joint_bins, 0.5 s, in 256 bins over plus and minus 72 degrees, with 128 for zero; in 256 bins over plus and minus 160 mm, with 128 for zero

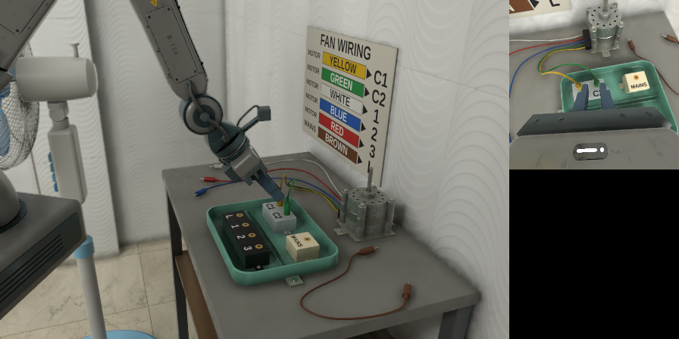R joints 42 35 -14 127 7 -20 6, 347 -447 86, 25 -58 -77, -90 -44 3, 21. Torso joints 552. Base. Camera -452 -597 491, 89 22 -40, 24 -97 0

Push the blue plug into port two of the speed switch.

105 118 111 114 125 187 121 48 128 128 128 128
